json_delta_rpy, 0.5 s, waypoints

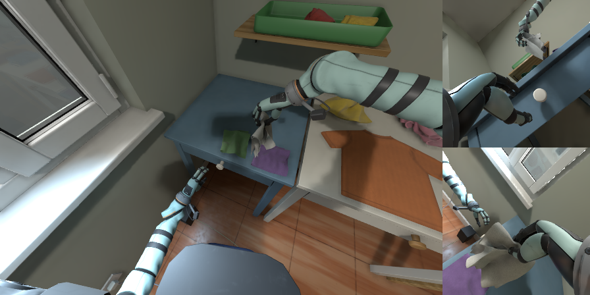R 540 -58 921, 1 7 -100, 13 99 7, 0, tips 12 37 102, 18 47 104, 4 48 103. L 458 143 668, 83 -44 -33, -32 12 -94, 48, tips 12 -9 105, 18 -70 105, 3 -70 106. Base. Head 9 41. Camera 194 12 1266, 57 11 -81, 15 -99 -4

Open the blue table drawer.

{"right": {"position": {"x": 0.1, "y": 0.2, "z": 0.1}, "thumb": {"thumb_x": 1.7, "thumb_y": 11.0, "thumb_z": -4.9}, "index": {"index_x": -1.1, "index_y": -8.7, "index_z": -3.4}, "middle": {"middle_x": -0.3, "middle_y": -2.3, "middle_z": -1.1}}, "left": {"position": {"x": -14.5, "y": -12.4, "z": -4.3}, "rotation": {"roll": -2.4, "pitch": -9.4, "yaw": -9.9}, "thumb": {"thumb_x": 0.1, "thumb_y": 0.2, "thumb_z": 0.0}, "index": {"index_x": 0.0, "index_y": 0.4, "index_z": 0.0}, "middle": {"middle_x": 0.0, "middle_y": 0.4, "middle_z": 0.0}}, "base": {"forward": -0.1, "left": 0.0, "turn_left": 0.0}}
